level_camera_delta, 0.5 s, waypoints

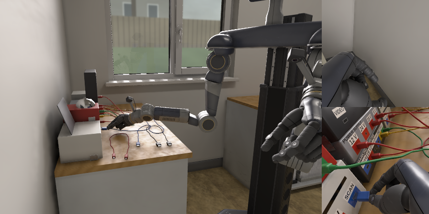R -276 378 1114, -83 51 -24, -26 2 96, 0, tips 13 44 124, 16 56 126, 6 44 66, -9 41 58, -21 41 53. L 214 180 388, -73 68 2, 4 1 100, 18, tips 15 -24 124, 15 -71 125, 6 -43 74, -10 -40 66, -21 -39 60. Base. Camera 1175, 0 23 97, 100 0 0

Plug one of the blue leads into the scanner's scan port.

R498496494503505502500t505525488i506472486m500501497r499501498l500501498 L500500500500500500501t500500500i500500500m500500500r500500499l500500500 B500500500
